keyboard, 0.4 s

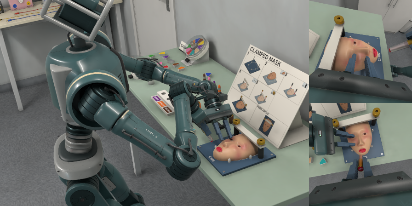R 97 888 1404, 40 90 16, 39 -1 -92, 15. L 174 962 1466, 23 68 -69, -96 2 -29, 26. Base. Camera 1024, -5 47 88, 99 11 0

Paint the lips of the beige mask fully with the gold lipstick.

R> d11 f15 w12 x15
